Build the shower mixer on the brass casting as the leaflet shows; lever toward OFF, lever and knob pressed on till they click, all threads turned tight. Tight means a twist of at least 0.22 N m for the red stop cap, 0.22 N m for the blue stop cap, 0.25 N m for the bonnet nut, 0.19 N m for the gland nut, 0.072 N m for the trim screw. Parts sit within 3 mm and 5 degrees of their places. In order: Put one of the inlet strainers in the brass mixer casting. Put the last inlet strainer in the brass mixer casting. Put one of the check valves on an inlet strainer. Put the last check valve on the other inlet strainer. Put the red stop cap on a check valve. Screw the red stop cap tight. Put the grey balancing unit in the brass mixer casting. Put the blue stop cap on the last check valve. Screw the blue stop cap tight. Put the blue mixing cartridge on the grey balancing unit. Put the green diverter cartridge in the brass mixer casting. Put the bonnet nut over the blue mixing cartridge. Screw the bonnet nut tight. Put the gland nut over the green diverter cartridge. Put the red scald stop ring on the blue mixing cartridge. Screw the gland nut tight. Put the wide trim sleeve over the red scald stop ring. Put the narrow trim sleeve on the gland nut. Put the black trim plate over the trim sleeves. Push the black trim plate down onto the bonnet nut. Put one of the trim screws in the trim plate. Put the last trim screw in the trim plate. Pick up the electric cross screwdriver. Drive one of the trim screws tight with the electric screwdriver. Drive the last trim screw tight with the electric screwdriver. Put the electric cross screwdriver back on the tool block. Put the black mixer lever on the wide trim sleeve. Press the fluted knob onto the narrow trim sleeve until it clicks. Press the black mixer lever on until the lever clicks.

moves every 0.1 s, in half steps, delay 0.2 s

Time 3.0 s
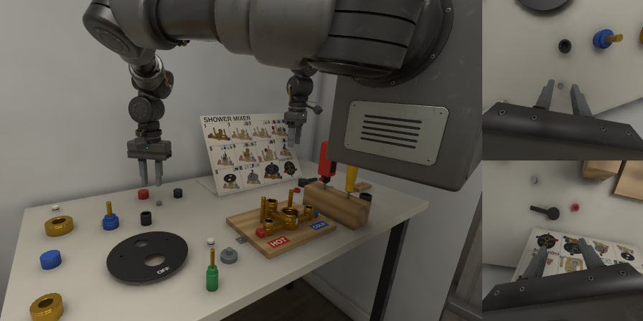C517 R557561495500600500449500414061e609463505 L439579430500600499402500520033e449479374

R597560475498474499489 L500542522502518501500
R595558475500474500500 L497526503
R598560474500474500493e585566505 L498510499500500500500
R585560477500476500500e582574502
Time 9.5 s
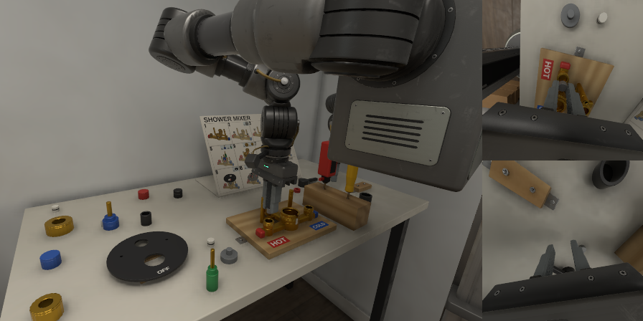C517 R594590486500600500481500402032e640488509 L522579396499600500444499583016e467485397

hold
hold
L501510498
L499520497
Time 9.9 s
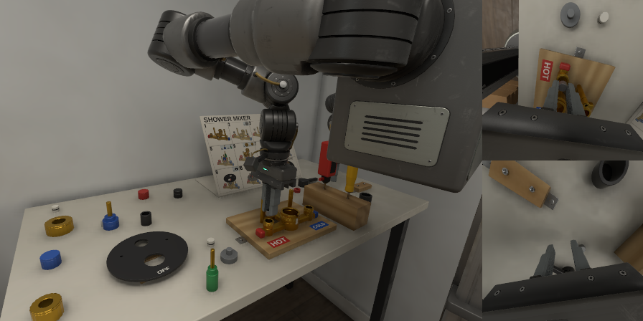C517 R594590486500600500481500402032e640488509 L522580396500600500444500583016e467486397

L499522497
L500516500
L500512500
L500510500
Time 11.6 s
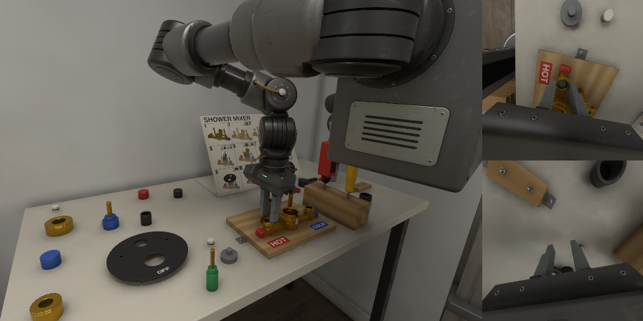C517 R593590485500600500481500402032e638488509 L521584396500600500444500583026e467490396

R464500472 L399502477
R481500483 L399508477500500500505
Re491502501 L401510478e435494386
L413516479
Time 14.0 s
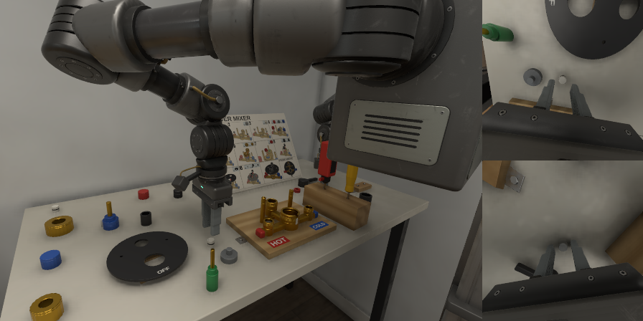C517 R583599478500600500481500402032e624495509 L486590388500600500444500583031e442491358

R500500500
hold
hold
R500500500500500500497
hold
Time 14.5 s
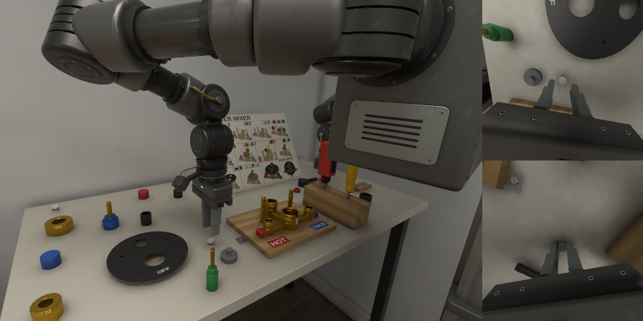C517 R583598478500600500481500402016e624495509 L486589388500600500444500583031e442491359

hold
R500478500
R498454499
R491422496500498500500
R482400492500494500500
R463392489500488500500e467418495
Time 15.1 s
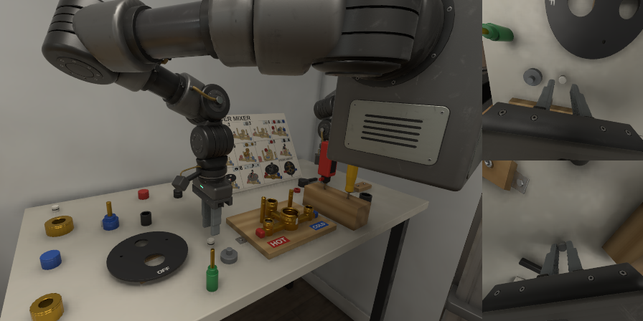C517 R583594478500600500481500402016e624492509 L486590388500600500444500583031e442491359

R444400483501482498500e443418491
R421422476501474498500e417432485
R404440471500468500500e403448479
R394468464498464499500
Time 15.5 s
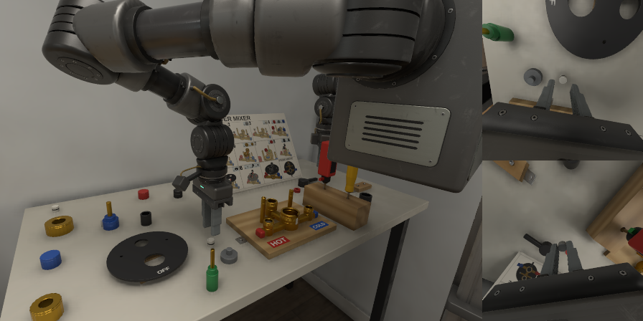C517 R575573475500600500491500400016e619478509 L486589388500600500444500583031e442491359

R393482460498464499500
R407494448500462500500
R420494438500460500500
R442496426500460500500e411494459
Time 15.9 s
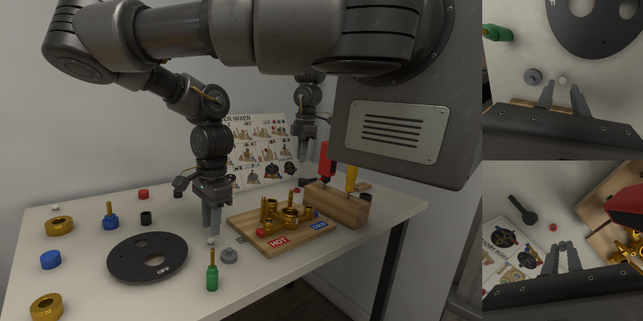C517 R557566469500600500512500401016e599471504 L486590388500600500444500583031e442491359

R463494417499460502500e424488458
R485494407499460502500
R502494397499460502500
R521498392500462500500
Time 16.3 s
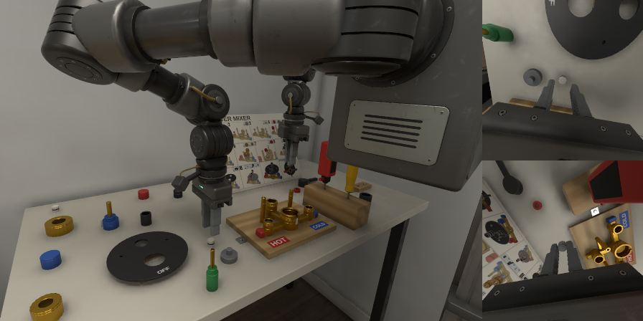C517 R543565453500600500542500409016e580469495 L486590388500600500444500583031e442491359

R532502388500462500500
R537516390500464500500
R536534398500466500500
R527558425500474500500
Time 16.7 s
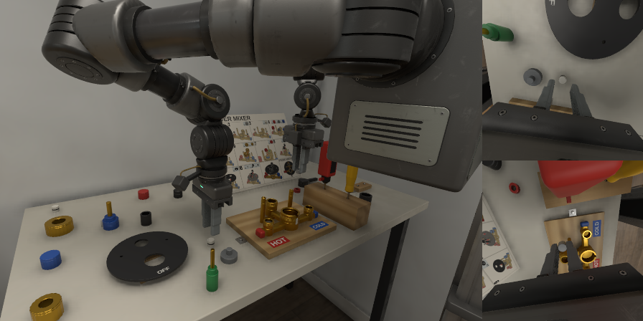C517 R548565431500600500564500424016e566469485 L486589388500600500444500583031e442491359

R517572453498484499500
R508562482498494499500e480556481
R504542495e492536492
R502520501
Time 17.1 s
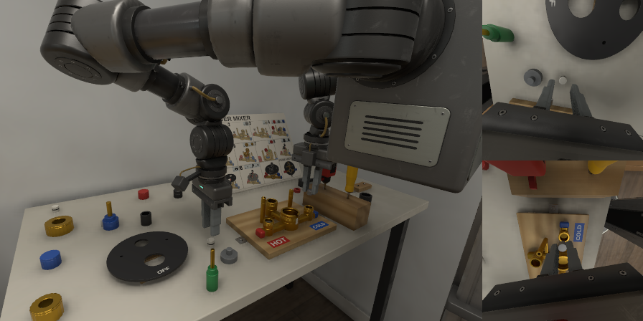C517 R552577418500600500576500434016e552480473 L486590388500600500444500583031e442491359

hold
hold
hold
hold
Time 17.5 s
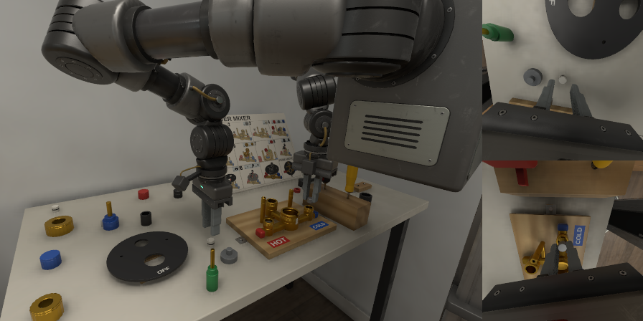C517 R553581417500600500576500435016e551485472 L486589388500600500444500583031e442491359

hold
R498508499 L500510500
R499518497 L500522500
R499520497 L500534500
R500516500 L499538502
R499512502 L499530502
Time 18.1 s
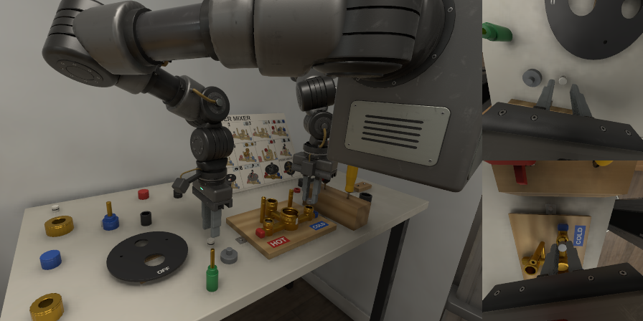C517 R553582417500600500576500435016e551486472 L486591388500600500444500583031e442493358

R500512500 L502520501
L502510501
hold
hold
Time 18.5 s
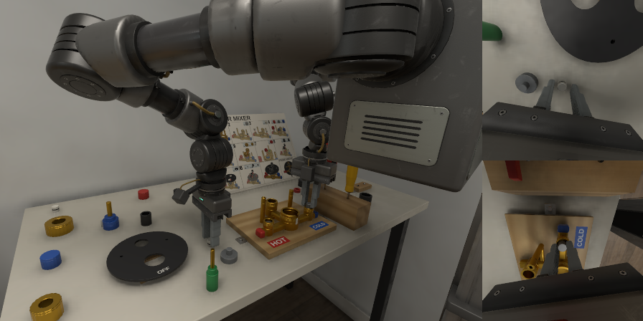C517 R552585417500600500576500435016e551489472 L486597388500600500444500583031e442498359

L501498498500500500483
hold
L500500500
hold
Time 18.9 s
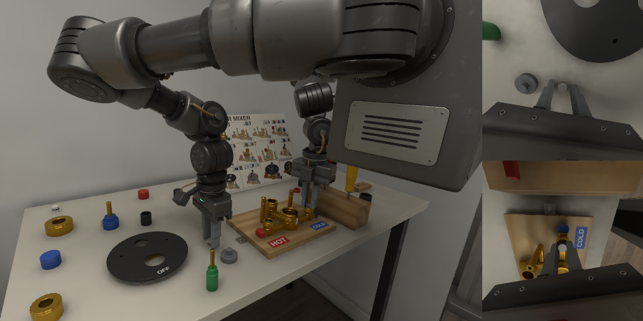C517 R552586417500600500576500435016e551490472 L486598388500600500444500583030e443498359

hold
hold
R500500500500500500510 L500500500500500500497
hold
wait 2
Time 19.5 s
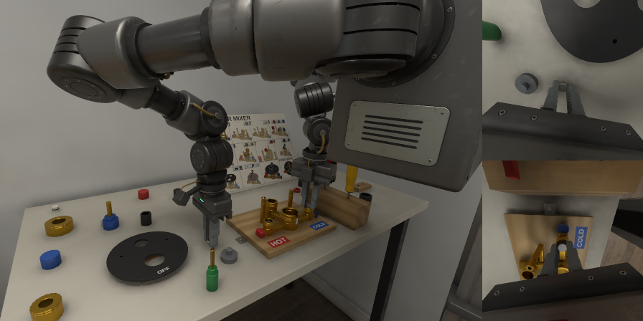C517 R552586417500600500576500435016e551490472 L486598388500600500444500583016e443498359

R499488502 L502492501
R499468502 L506474502
R486442512 L526456506e506462528
R465424527500498500500 L556442512
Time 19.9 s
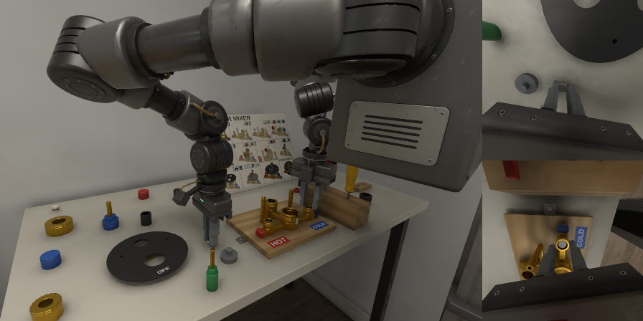C517 R552585417500600500576500435026e551489472 L486598388500600500444500583016e442498359

R441426547500496500503 L581440519
R422446563500494500500 L595442522
R412470572500494500506 L597448523
R405486573500494500500e522480520 L597450523
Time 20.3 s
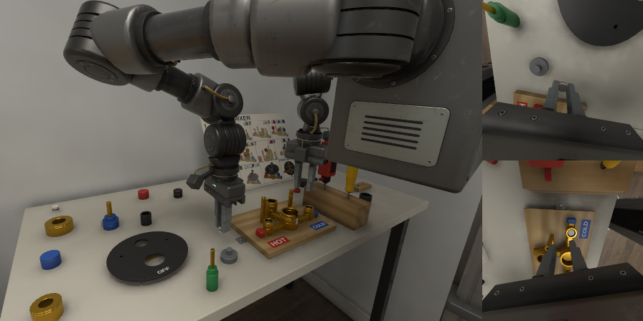C517 R546572422500600500577500436026e555476476 L495587390500600500444500583016e446490369

R402498574500492500500e510490508 L591460521
R402504574501492503500 L580480516
R405510573501494503505 L556504510
R402514574502494501500 L528520505
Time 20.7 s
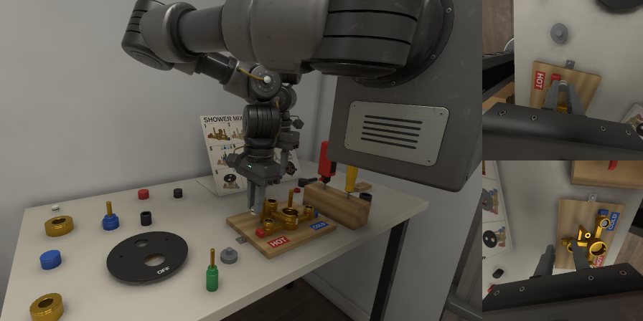C517 R527568437501600500579499439032e560471480 L514578395500600500444500583016e460483390

R405518571500494500500 L506520500
R414522562502494501500 L496512498
R437524547e473518471
R462526528502498501500e478516476
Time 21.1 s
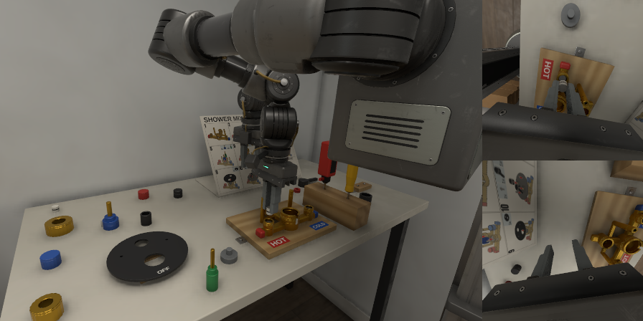C517 R511570450501600500582499442037e557474477 L522579397500600500444500583016e467486396

R484522513
hold
hold
hold
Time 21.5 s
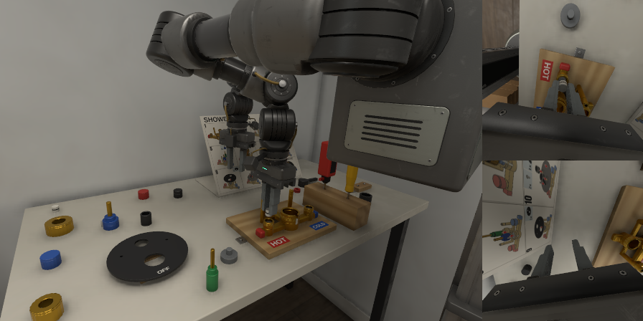C517 R499575458501600500583499444037e552477472 L522580396500600500444500583016e467486396

L500510500
L503520499
L503520499
L500514500
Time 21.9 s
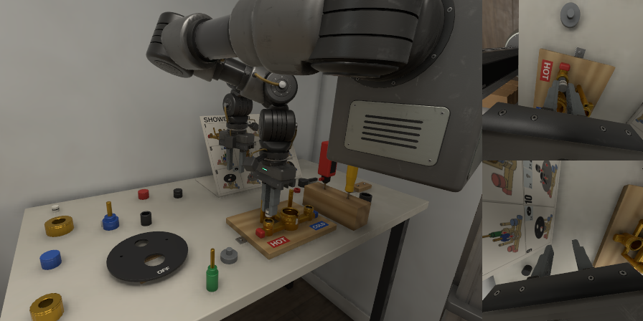C517 R499575458500600500583500444037e552478472 L522581396500600500444500583016e466487396

L500512500
L501512498
hold
hold
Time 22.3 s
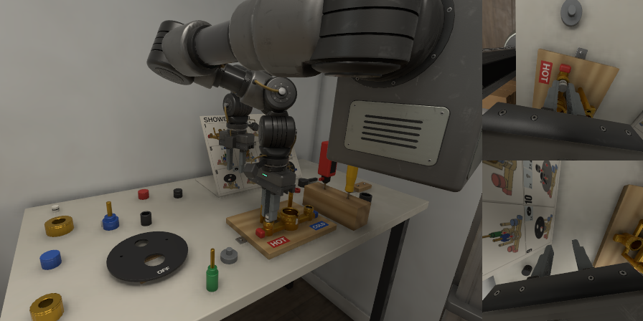C517 R499575458500600500583500444037e552478472 L522584396500600500444500583016e467491396

hold
L500500500500500500510
hold
hold
hold
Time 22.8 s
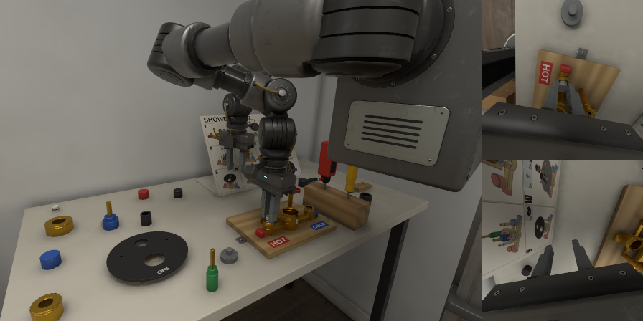C517 R499575458500600500583500444037e552478472 L522585396500600500444500583016e467492396

R501492498 L498488499
R500480494500498500500 L496470498e500464500
R502456486 L476460486500494500500
R501432477500498500500 L444468462500486500500
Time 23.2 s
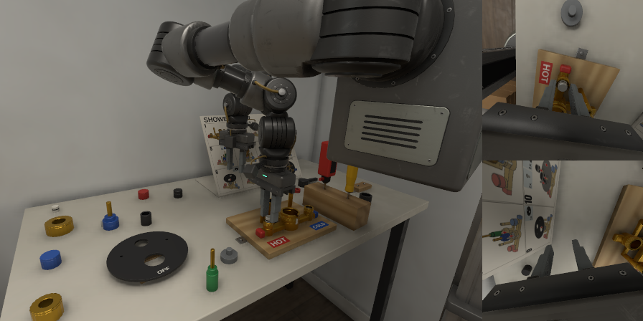C517 R499574458500600500583500444037e552478472 L521584396500600500444500583026e467491396

R502412470500498500500 L414482442500478500500
R499408467 L401494435500476500500
R500414470500498500500 L399500436500474500503
R502426475500498500500 L401504437500474500500
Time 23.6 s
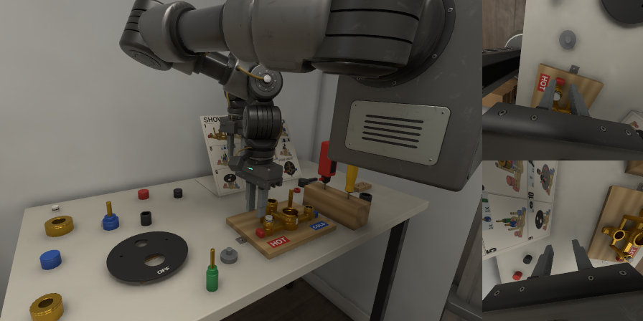C517 R500560453500600500584500446037e553469472 L510578389500600500435500576026e457484386

R503444482500498500500 L403504436500476500500e435494345
R503462488 L403502436500476500500
R500480494 L401502437499474502500
R499492497 L399502436499474502500
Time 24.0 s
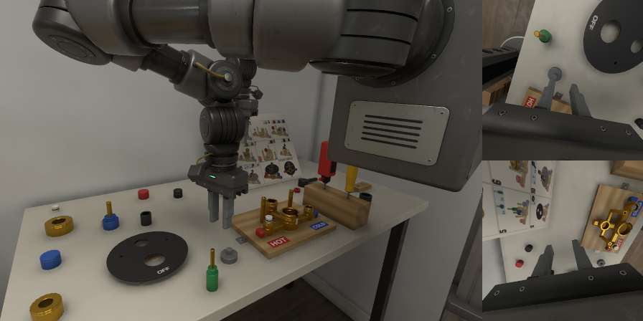C517 R500547449500600500585500447037e555459470 L490579376501600500423500564029e441484357

L401502437500476500500
L401502437500474500503
L408502440499476502500
L418502446499480502500e517496403
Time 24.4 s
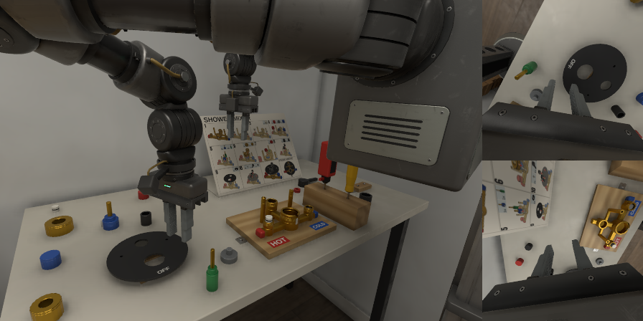C517 R500545448500600500585500447037e555458469 L473579365501600500414500551029e436483324

L434502460499484502500
L453500472500488500500
L472500484500492500500
L488500493
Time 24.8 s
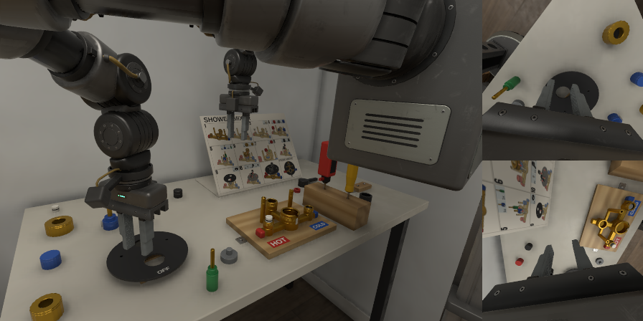C517 R500545448500600500585500447037e555458469 L455580353500600500407500538032e439483303

hold
hold
hold
hold
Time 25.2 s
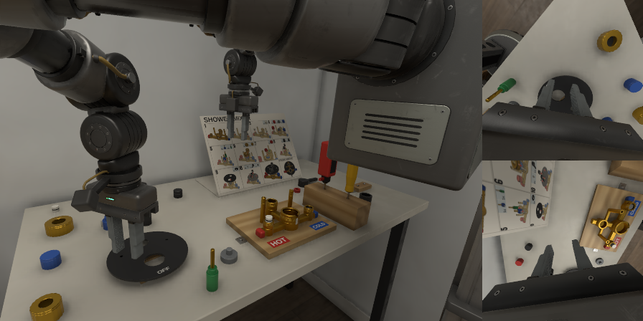C517 R500545448500600500585500447037e555458469 L452580352500600500406500535032e440483299

hold
hold
L501498503
hold
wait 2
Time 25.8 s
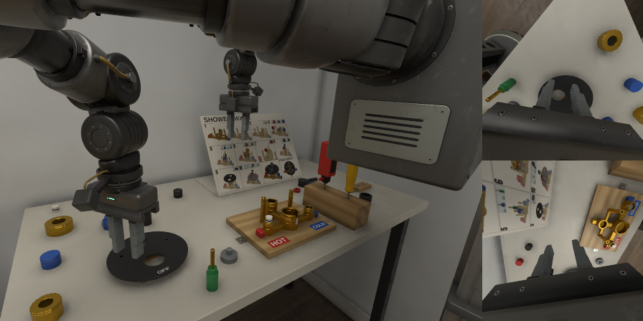C517 R500545448500600500585500447037e555458469 L452580352500600500406500535032e440483299

B501500499
B504500492
L500500500 B510500478
R500500504 B517499460
R501502509 L499500508 B523499446
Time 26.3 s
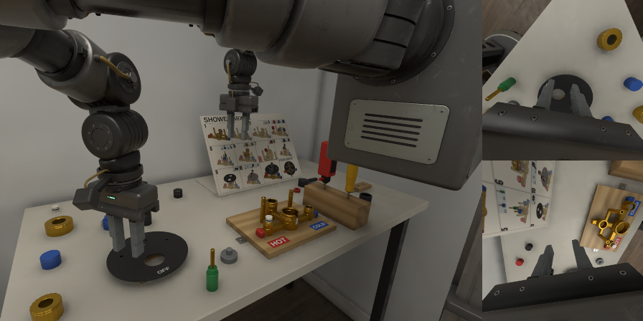C517 R500545448500600500585500447037e555458470 L452580352500600500407500536032e440483301

B527498436
R502502505 L501500507 B530498429
R504500502 B531498427
B531498430
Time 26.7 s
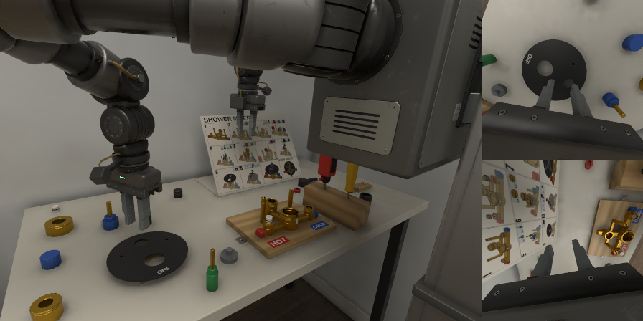C517 R508545468500600500576500435037e566458480 L447580380500600500413500549032e428483329

B529498434
B524499443
B518499457
R500498496 L500498494 B512499473
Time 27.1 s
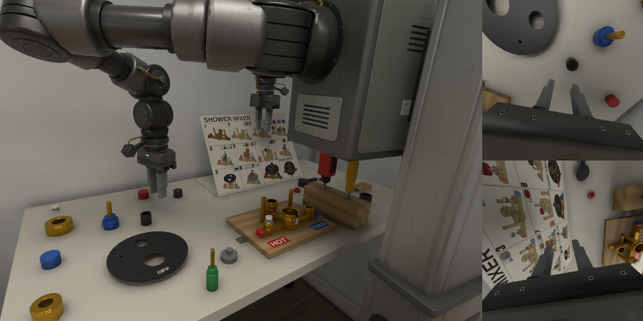C517 R525545492500600500561500421037e584458493 L447580419500600500424500565032e418483374

hold
R497496492 L498498490
hold
hold
